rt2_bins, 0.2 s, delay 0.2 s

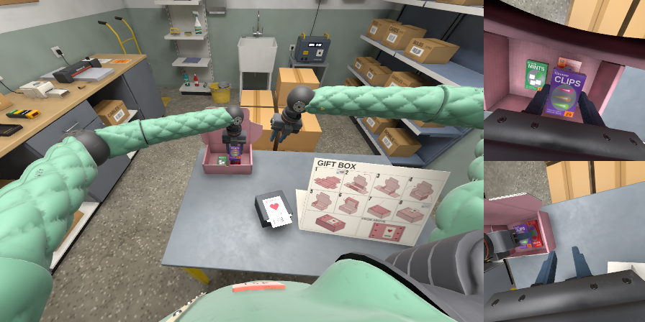R 648 -300 210, 22 16 -96, -22 -95 -21, 30. L 739 -128 87, 0 0 -100, -24 -97 -1, 55. Base. Head -13 47. Camera 141 -23 678, 66 -16 -74, -23 -97 0

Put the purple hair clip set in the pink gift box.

0 128 128 128 128 128 128 185 128 128 115 128 128 128 136 128 128 128 128 128
